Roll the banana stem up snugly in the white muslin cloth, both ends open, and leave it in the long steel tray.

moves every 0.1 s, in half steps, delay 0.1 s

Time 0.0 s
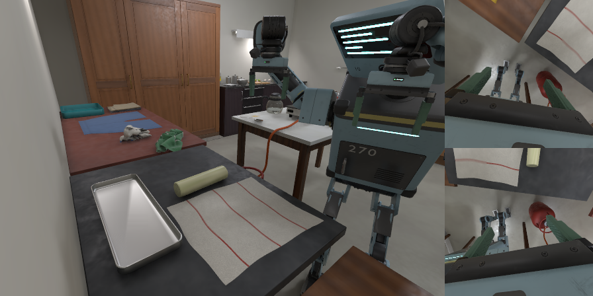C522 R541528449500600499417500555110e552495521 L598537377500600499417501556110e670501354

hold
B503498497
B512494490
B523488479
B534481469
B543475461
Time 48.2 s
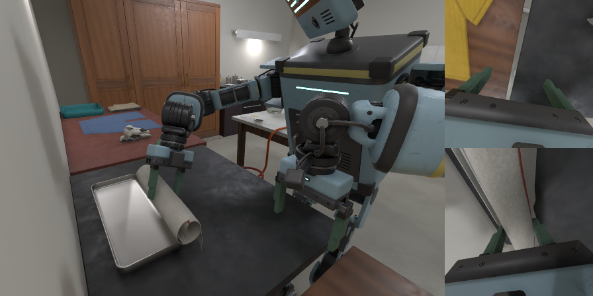C522 R460580367484589456574540553055e480539466 L542573333499600500442500582110e612522303

R398498536495500507500 L535492498
R398500534497498508500
R410512524497498508500
R423522510495500507500
R450532497495500505500
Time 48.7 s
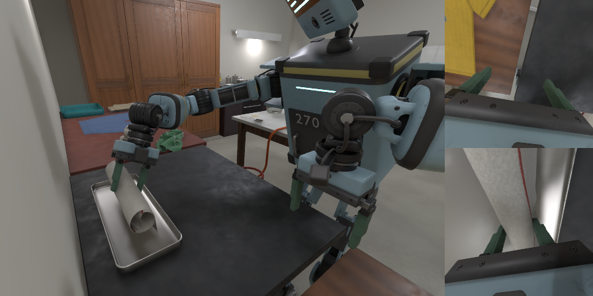C522 R433581374479585452571547552055e479539470 L548572332500600500442500582110e619521302

R473532491497500506500
R491520492
hold
R500496500
hold
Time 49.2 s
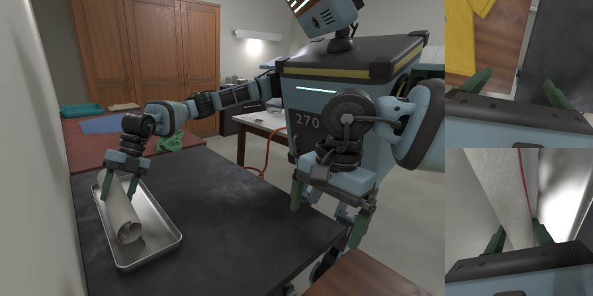C522 R428587373477584451570550551055e480541467 L548572332500600500442500582110e619521302

hold
hold
hold
hold
R509508506500500498500
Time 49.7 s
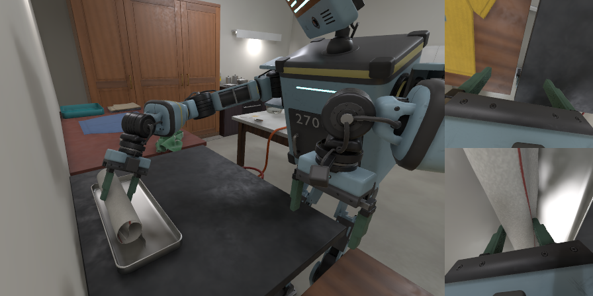C522 R428587373477584451570550551055e480541467 L548572332500600500442500582110e619521302

R516520513503500494500
R525532519508500489500
R529532522508500487500
R531528522509500485500
R527518521508500487500
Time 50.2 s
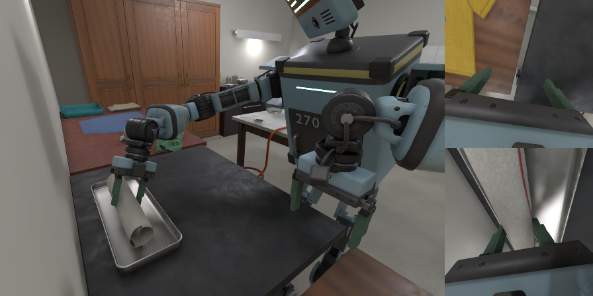C522 R434595378485589456574539554055e480544469 L548572332500600500442500582110e619521302

R521508516508500491500
R516504511
hold
R504500503
hold
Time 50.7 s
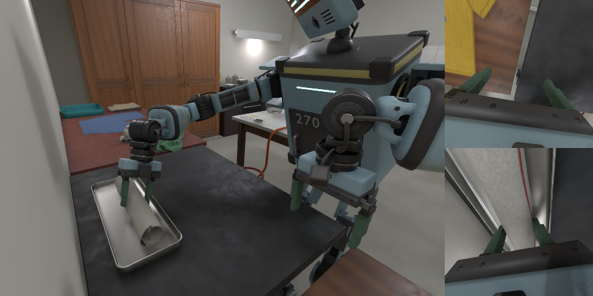C522 R437596380488591459576535555055e480544471 L548572332500600500442500582110e619521302

hold
R500502500500500500504
hold
R500502500500500500505
R500500500
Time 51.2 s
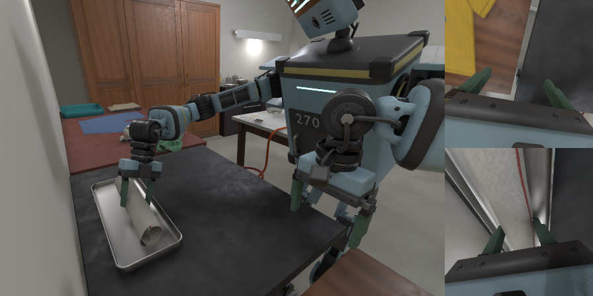C522 R437596380488591459576535555064e480544471 L548572332500600500442500582110e619521302

R500498500500500500505
hold
R500496502500500500505
R502494502
R501490504
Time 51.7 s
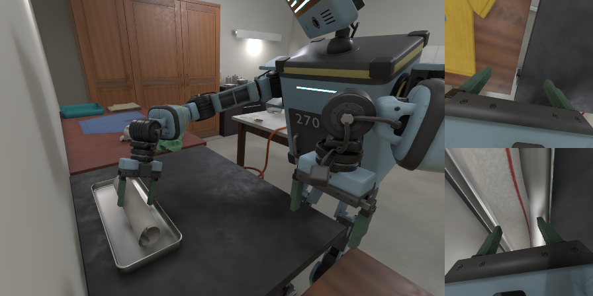C522 R438595380488591459576535555074e480544471 L548572332500600500442500582110e619521302

R502482509
R503470515
R505456519
R506448523
R511444539
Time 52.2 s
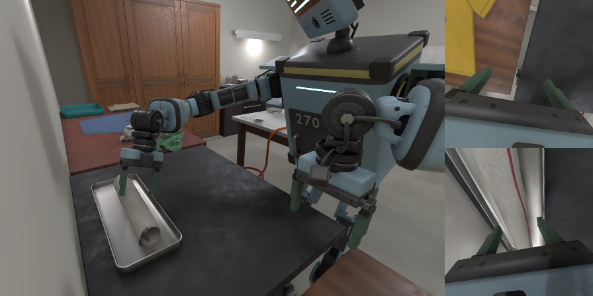C522 R438588384488590459576535555074e479542475 L548572332500600500442500582110e619521302

R518446554
R522448567
R525450576
R526450580
R526452578
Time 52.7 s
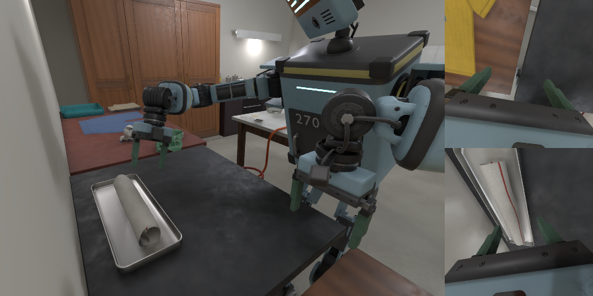C522 R444573401488590459576535555074e477536493 L548572332500600500442500582110e619521302

R522458567
R517470552
R509484528
R504494509
hold
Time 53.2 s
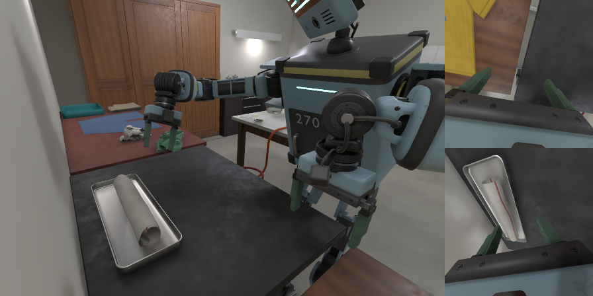C522 R449565414488590459576535555074e479532508 L548572332500600500442500582110e619521302

hold
hold
hold
hold
hold
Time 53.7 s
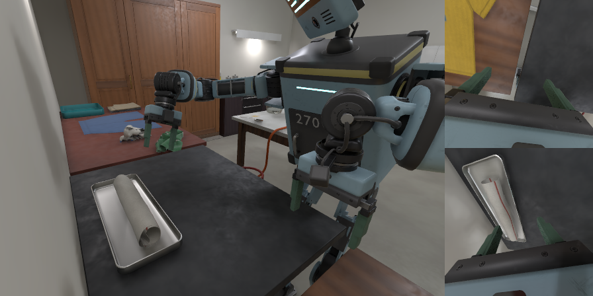C522 R449565414488591459576535555074e479532508 L548572332500600500442500582110e619521302

hold
hold
hold
hold
hold
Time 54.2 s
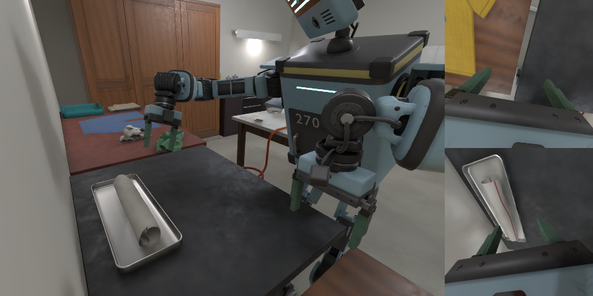C522 R449565414488591459576535555074e479532508 L548572332500600500442500582110e619521302

done
